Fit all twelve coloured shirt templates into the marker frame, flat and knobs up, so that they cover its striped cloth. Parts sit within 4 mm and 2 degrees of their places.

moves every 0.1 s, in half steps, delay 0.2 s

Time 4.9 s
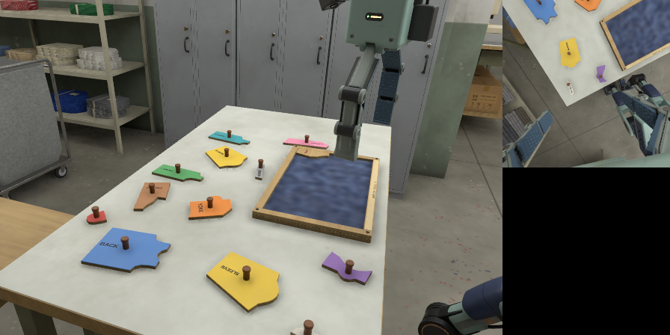C526 R535547368500600500554500584138e617470396

hold
B504502504
B514508514
B527517528
B539525540
B546529546
B548530548
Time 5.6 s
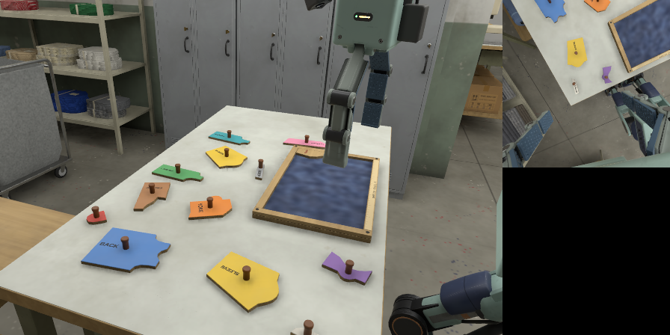C526 R528547362500600500549500587138e611470395

B543528545
B536523538
B525515527
B512507513
hold
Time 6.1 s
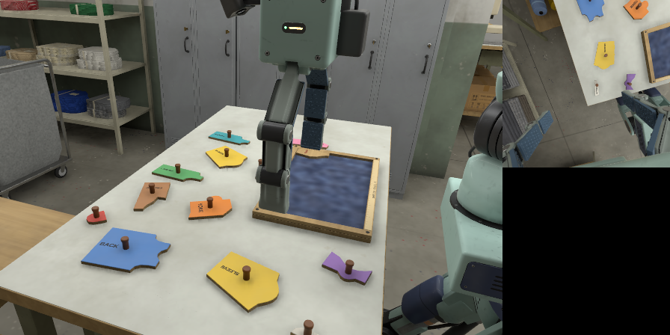C526 R508547341501600500534500594138e584470387

hold
hold
hold
hold
hold
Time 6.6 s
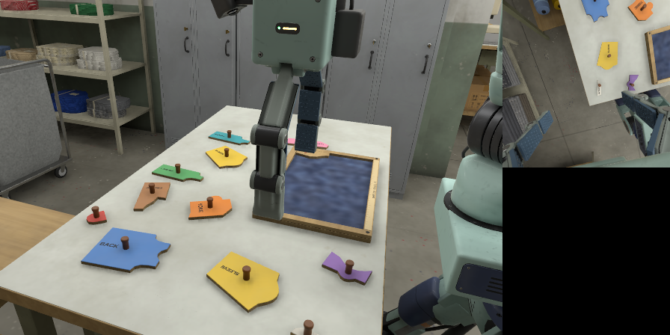C526 R507547340500600500533500594138e581470386

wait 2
Re493500510
R500500500500500500460
R501500502500500500460
R503500501500500500460
R507500506501500502500
R509500511502502504500
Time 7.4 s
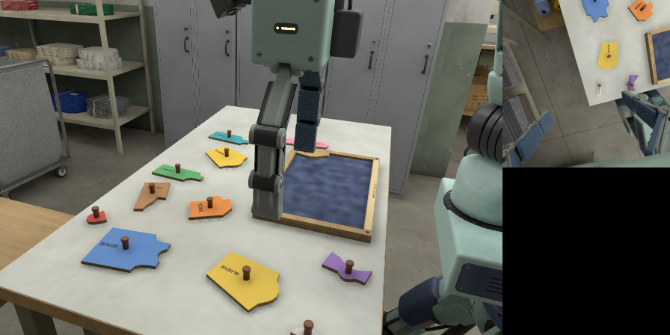C526 R507547340500600500533500595138e581470388

R513500514502502505460
R514500516502502505460
R514500518502502505460
R514506518502502505460
R514518518502502505460
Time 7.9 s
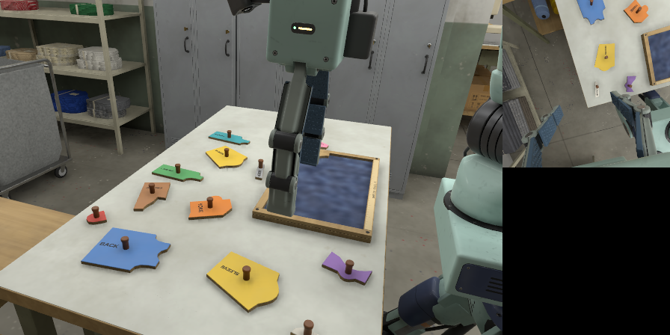C526 R510547343496600501534500594089e587468390

R514540518502502505465
R514566518503502507500
R516588517503502507500
R516604517502502505500
R514614516501502506500
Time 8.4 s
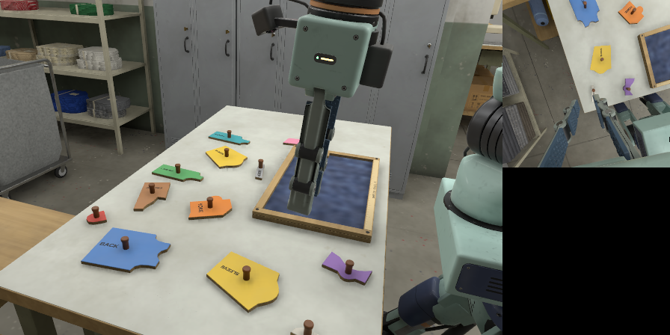C526 R514558348490599504536500593032e592467392

R514618516501500506500
R515610515502500505500
R513602514502502505500
R507584510
R504560505
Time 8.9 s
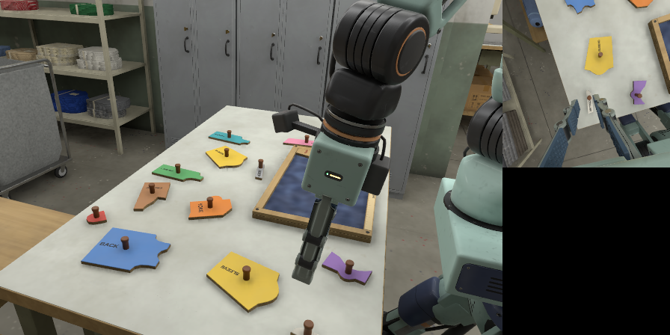C526 R518589352485599506537499593032e586469389

R503536501
R503516501
hold
hold
hold
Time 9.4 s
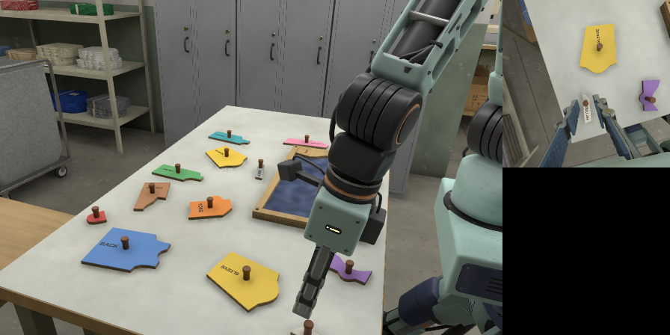C526 R519600353484599507538500593032e581470386

R501500497
R504500494
R509502490
R509510490e493502499
R506530493e479508492
R501546497e469514483
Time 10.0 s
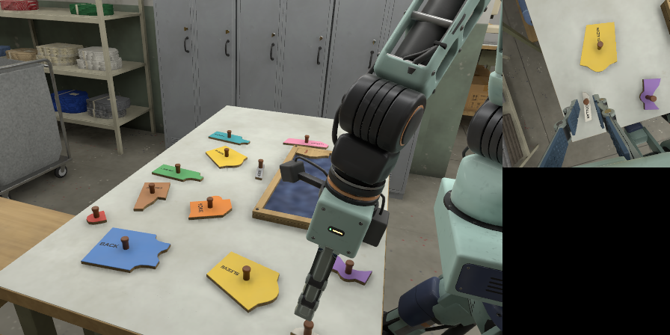C526 R520601352484599507538500593032e580470386

R501550497e468514481
R500542500
R500526500
R500512500500500500468
hold
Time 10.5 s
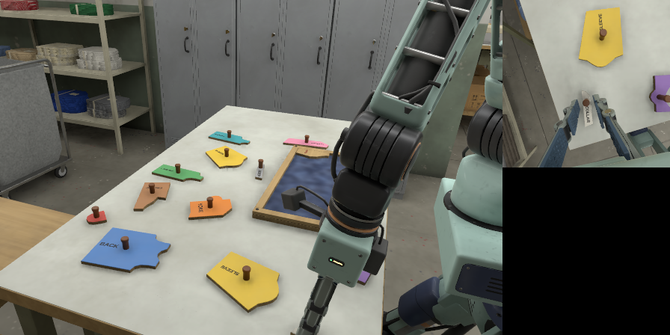C526 R521611351484599507538500593032e574473382

hold
hold
hold
hold
R500498500
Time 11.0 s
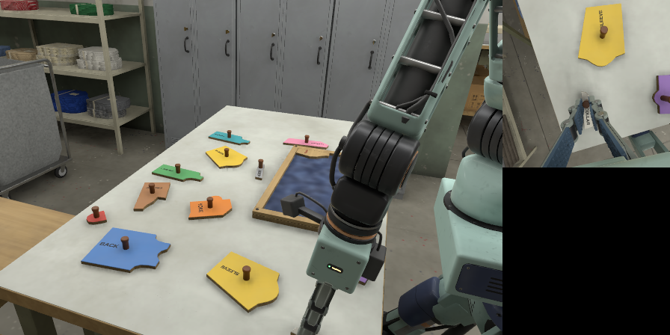C526 R521612351484599507538500593013e573474381

R500490500
R501480502
R499466512500496500500
R494456527500488500500
R489454555500478500500
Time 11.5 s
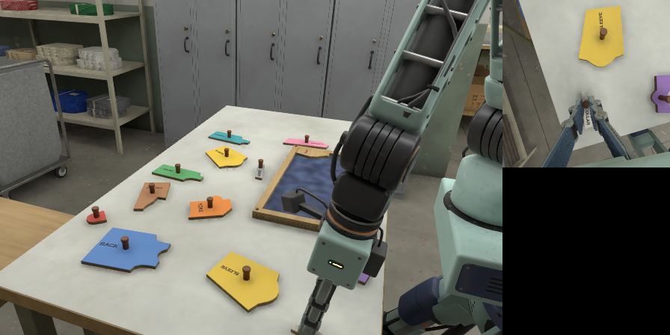C526 R521609352484599507537500593013e576472384

R488460582500466500500
R490474605500456500500
R494488614502450499500
R501496616502448499500
R507498610503448501500
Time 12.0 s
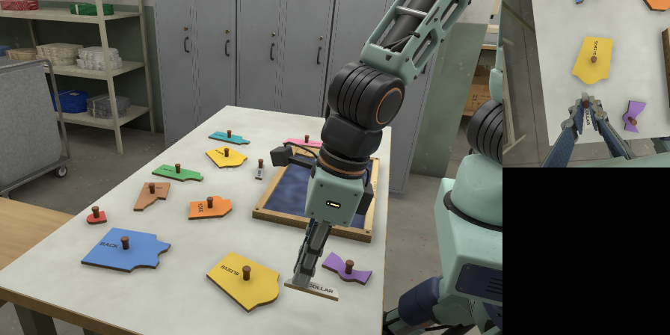C526 R518600372483598501509501600013e587468396

R519500607503446501500
R527502606502446499500
R535500605502444499500
R543500603504442498500
R555500600504442500500
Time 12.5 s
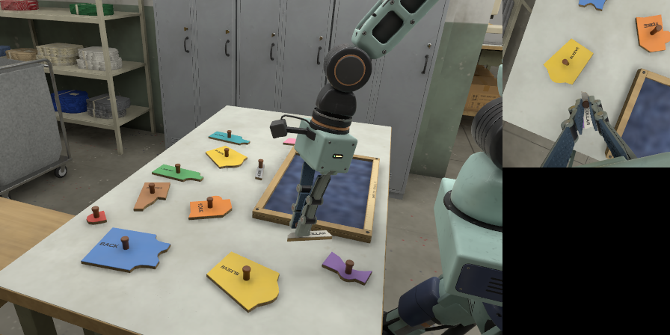C526 R522599401484598492462501592013e594466402

R564502596502442499500
R573502590502442499500
R583502588504442498500
R591500582504442498500
R597502575503444497500
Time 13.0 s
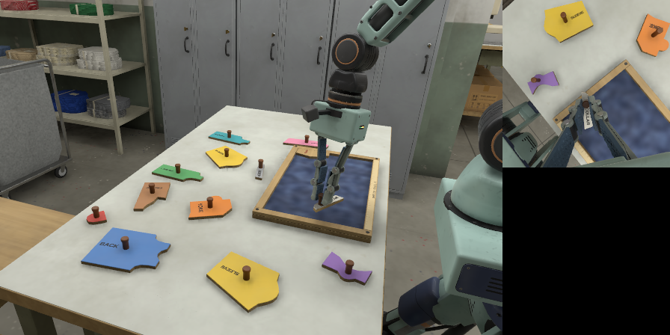C526 R539599427489598485420500560013e598466406

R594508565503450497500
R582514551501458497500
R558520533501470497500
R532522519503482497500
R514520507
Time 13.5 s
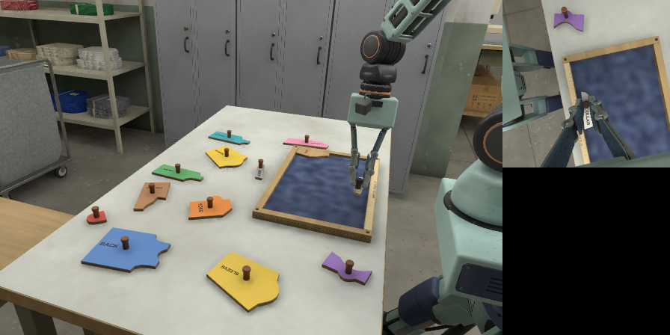C526 R562601444495598482402499521013e598466410

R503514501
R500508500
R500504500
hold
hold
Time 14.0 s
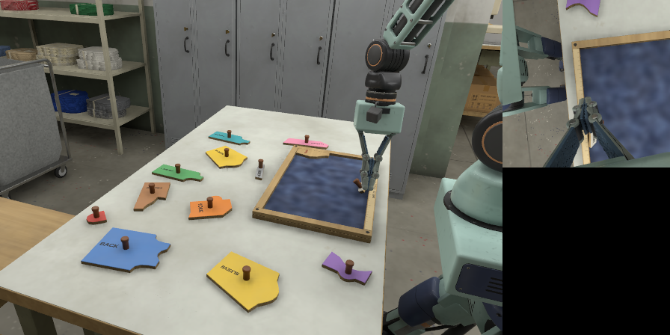C526 R565605446497598483401500516000e596467412

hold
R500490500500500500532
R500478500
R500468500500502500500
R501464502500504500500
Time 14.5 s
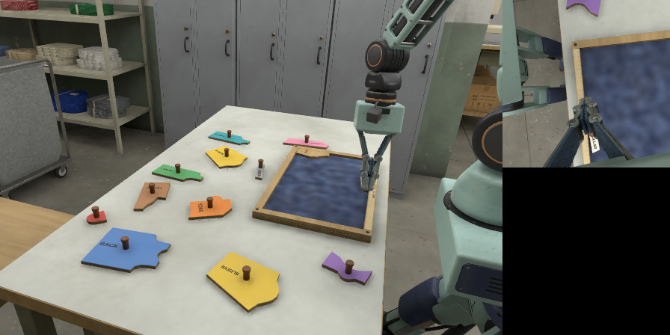C526 R565604446497598483401500516000e597467410

R502472505502514499500
R503482512505526498500
R504492520509542496500
R507498525513556494500
R509500526513566494500
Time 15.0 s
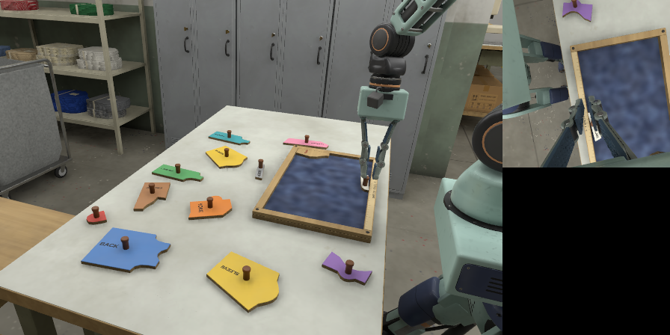C526 R566597448496599486405500530026e604466405

R510500528514568492500
R509500531512568488500
R509500531510570487500
R510502528508570488500
R509502526508566488500
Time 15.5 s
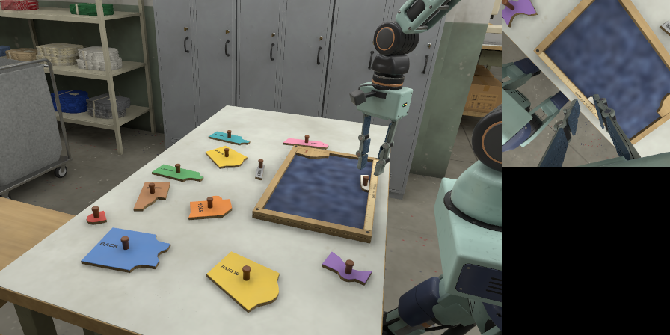C526 R568597455499600499434500576032e605466404

R508502523506556489500
R505504517502542490500
R503504512501526493500
R502502505500514496500
hold
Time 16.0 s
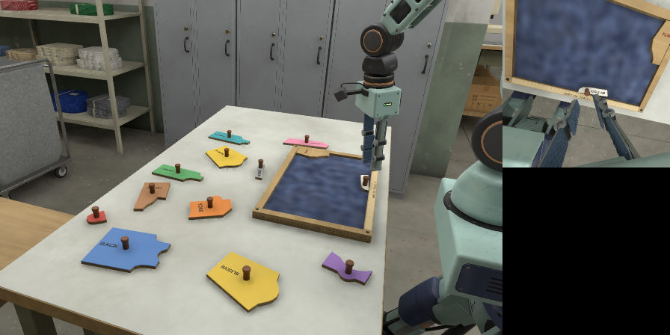C526 R570597462511599501486500599032e598466410

hold
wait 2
R497502499
R495504498
R493510499
R496528500
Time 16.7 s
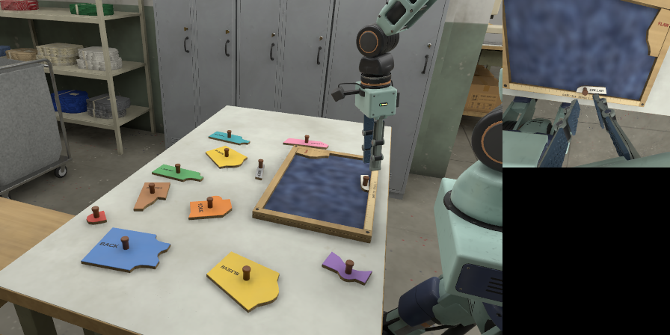C526 R570598462513599501490500599032e597467410

R497546499
R500548500
R500540500
R500524500
R500512500
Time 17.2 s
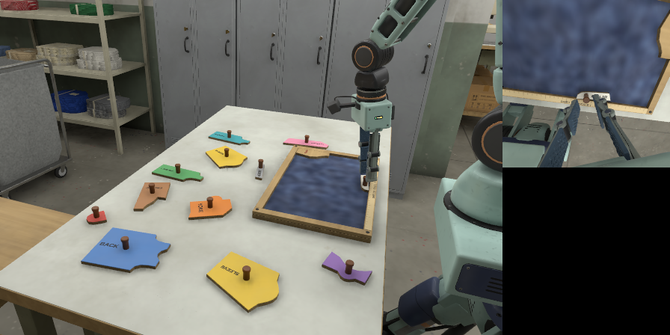C526 R569607462513599501490500599032e590469417

hold
hold
R500498500501500502468
hold
hold
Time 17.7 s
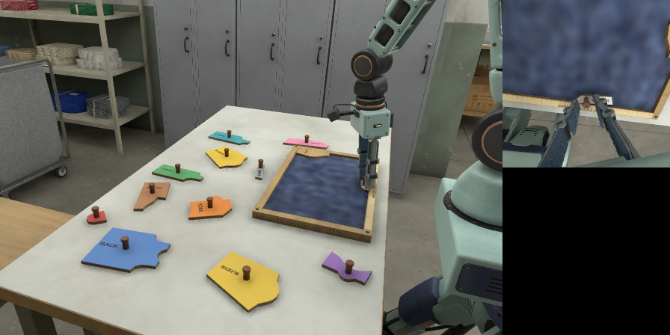C526 R569610462513599501490500599032e589469418

hold
hold
hold
hold
R500488500
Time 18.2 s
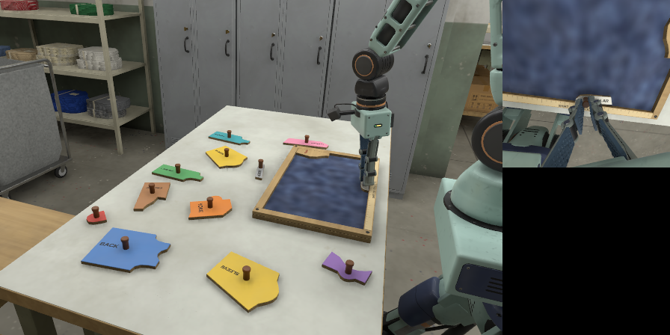C526 R569609462512599501490500599013e590469418

R500474500
R500460500
R500454496499502498500
R494464476499504498500
R486484454500506500500
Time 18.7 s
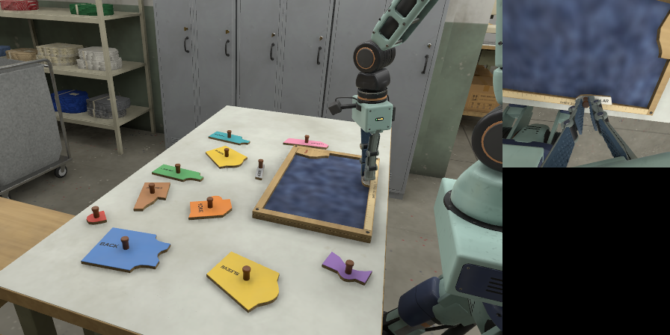C526 R569604462512599502490500599013e593468414

R478510426500510500500
R478526416498512501500
R485528441498508501500
R495522478
R499514498
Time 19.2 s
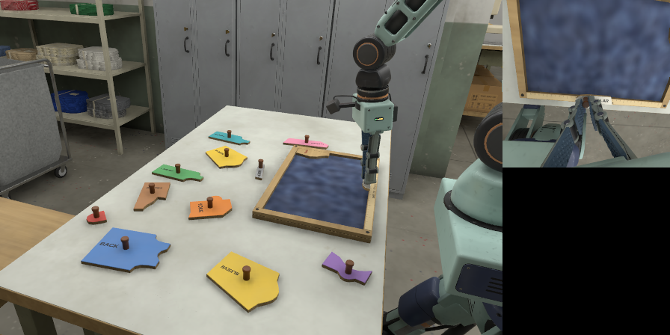C526 R565603446513599501497499600013e598466407

hold
hold
hold
R496502502
R493504503500498500500
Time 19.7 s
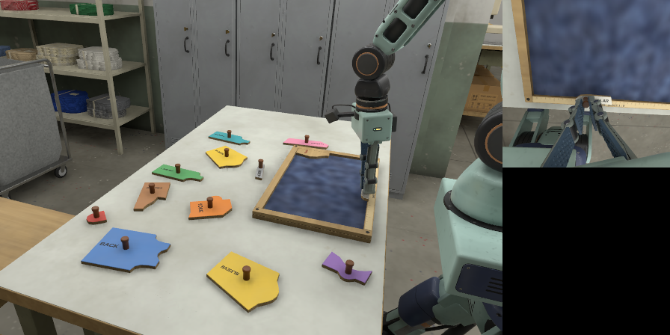C526 R565605445512599500498500600013e596466408

R493506503
R498506501
R500508500
R502510499
R502512499
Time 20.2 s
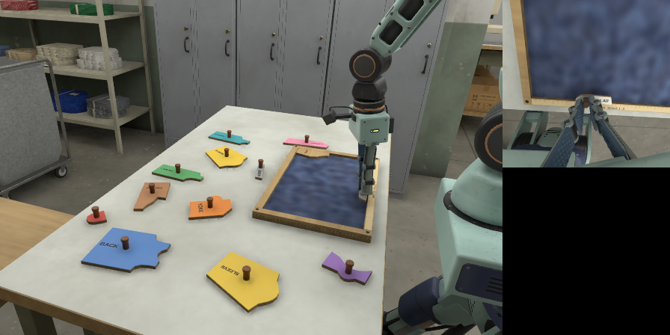C526 R564607445512599500497500600013e594467410

R504512500
hold
R500504500500500500519
hold
R500500500
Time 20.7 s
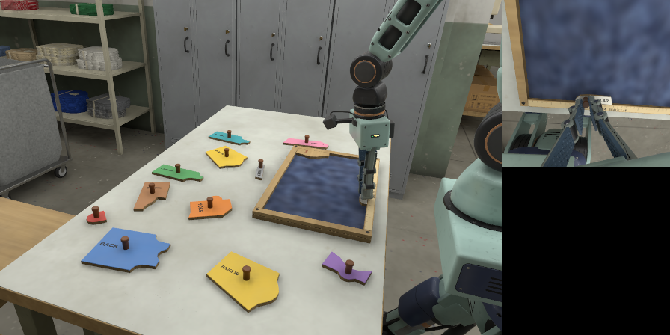C526 R564609445512599500497500600013e592467411

hold
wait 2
R500498500
R500488500
R500478500
R497466499
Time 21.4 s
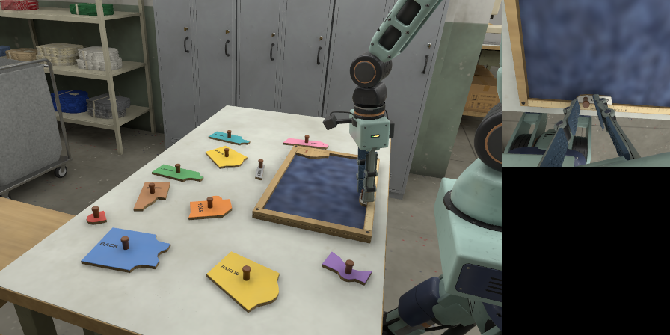C526 R564609445512599500497500600032e593467411

R492460497500502500500
R476466491500510500500
R455478483500520500500
R427492473499530498500
R404498466499538498500
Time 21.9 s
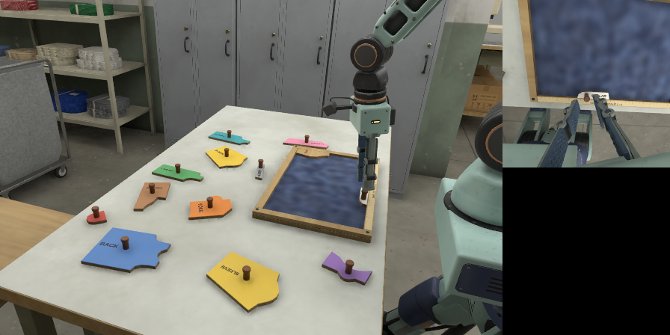C526 R561600444512599500503500600032e598466406

R388500460500544500500
R385500457499548503500
R385502457499548503500
R384502460499548503500
R383500458499548503500
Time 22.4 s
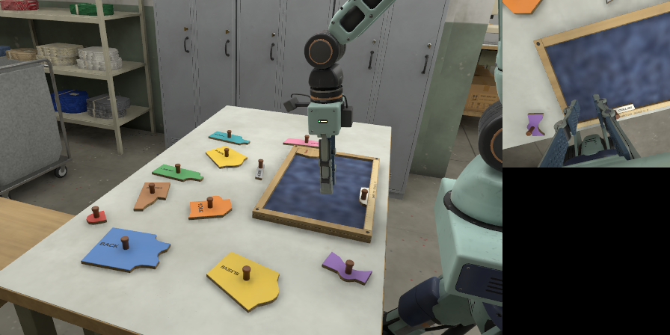C526 R533599434512599495540500592032e581470411

R383500458499550503500
R383500458501550502500
R384502460501548502500
R383500458499548503500
R385500457499548503500
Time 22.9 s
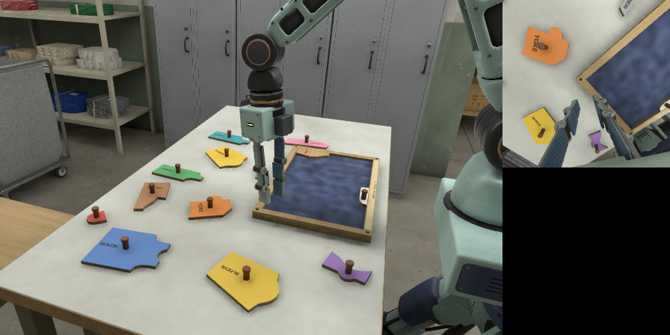C526 R502599422509599491576499565032e561478411

R383500458499548503500
R384502460501548502500
R384502460502548504500
R383504458502548504500
R383510458499548503500
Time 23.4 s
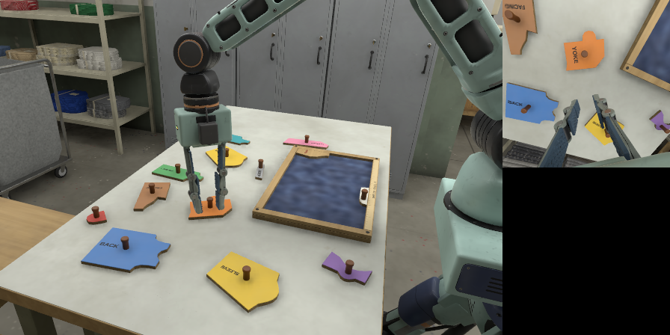C526 R470600411504599488597499525032e543492406

R392518463499546503500
R407520469500540504500
R428520475502530504500
R454518485501518502500
R478514494501510502500
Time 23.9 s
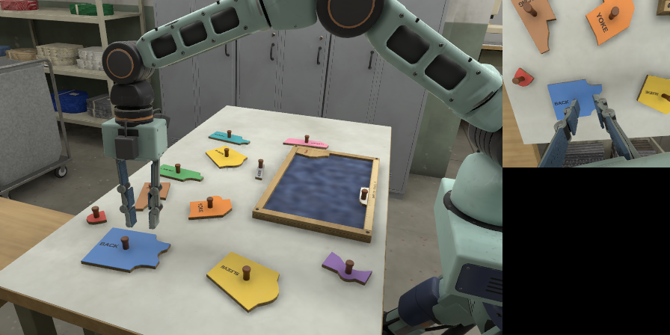C526 R442603400499599488599499485032e527512401

R492506501
hold
hold
R500500500
R500502500
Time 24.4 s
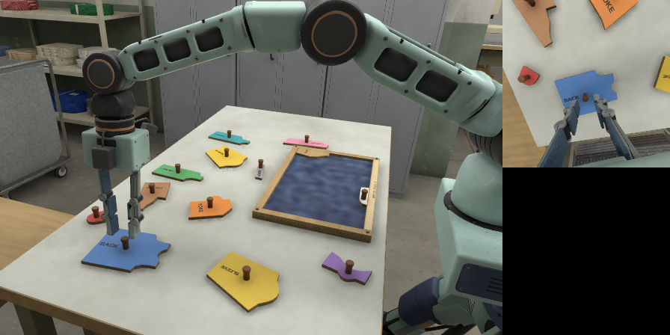C526 R438606399498599489598500478032e525516400

R499512498
R498522496
R498530496
R499528498
R500518500
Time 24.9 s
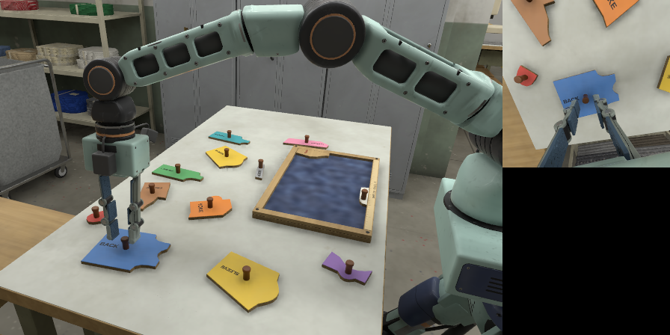C526 R438610398498599488598500478032e524518400

R500508500498500501468
hold
R501500502500500500500
R500500500
hold
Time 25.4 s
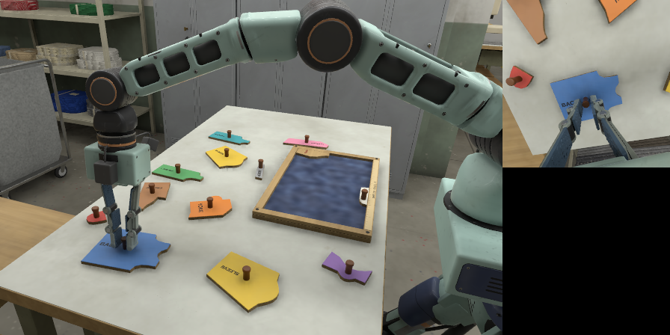C526 R438612398497599488598500478014e524519400

hold
R500498500
R500488500
R503476501
R510458502500496500500
R523448507500492500500
